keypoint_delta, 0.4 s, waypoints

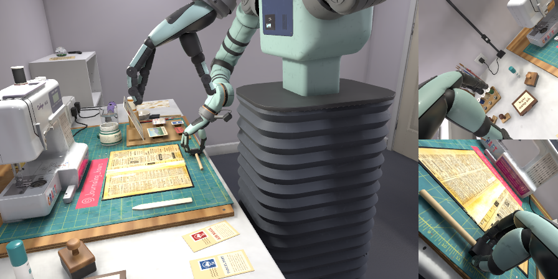R -65 395 960, 0 100 0, -97 0 -23, 21, tips 13 20 104, 17 53 105, 3 53 105. L -51 87 426, 0 100 0, 98 0 22, 81, tips 13 10 103, 18 -89 104, 3 -89 105. Base. Camera 416, -2 35 94, 100 4 0

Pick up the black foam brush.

R476468498492498472521498479t501519495i500487496m500494498 L500500500 B500500500
